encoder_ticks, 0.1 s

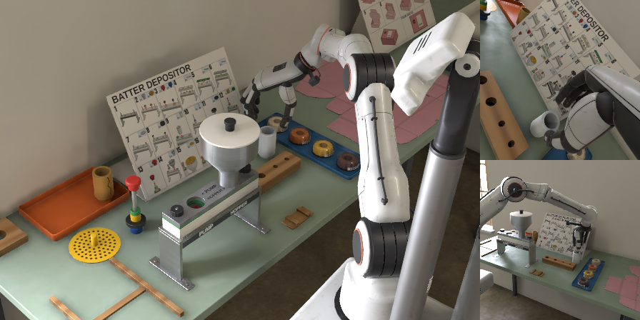R joints 47 44 69 23 72 -112, 639 -407 128, 3 1 -100, 90 44 3, 65, tips 22 23 177, 30 110 178, 6 110 178, -18 111 173, -39 113 155. Torso joints 494. Base. Camera -334 1040 1276, 48 -65 -60, -79 -61 3
2578,2554,2828,2307,2868,771,65,22,23,177,30,110,178,6,110,178,-18,111,173,-39,113,155,494,0,0,2048

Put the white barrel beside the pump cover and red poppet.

2580,2556,2834,2312,2862,766,66,22,23,177,30,110,178,6,111,178,-18,111,173,-39,113,155,494,0,0,2048
